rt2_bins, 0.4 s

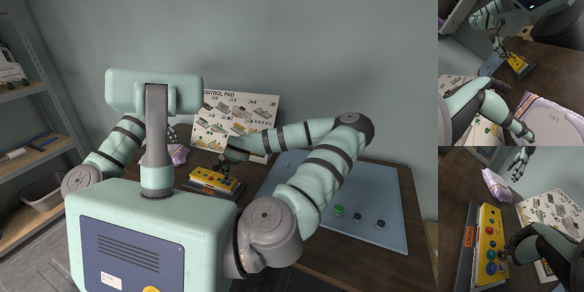R 473 -14 827, 5 5 -100, 76 64 7, 4, tips 13 33 104, 18 49 105, 3 50 105. L 583 306 879, 0 0 -100, 13 99 -1, 81, tips 13 10 103, 18 -89 104, 3 -90 105. Base. Camera -127 -263 1342, 78 34 -52, 35 -93 -9

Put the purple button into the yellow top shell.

0 128 127 127 127 123 128 255 128 128 128 128 128 128 128 128 128 128 128 128 128 128 128 0 128 128 128 128 128 128 128 128 128 128 128 128
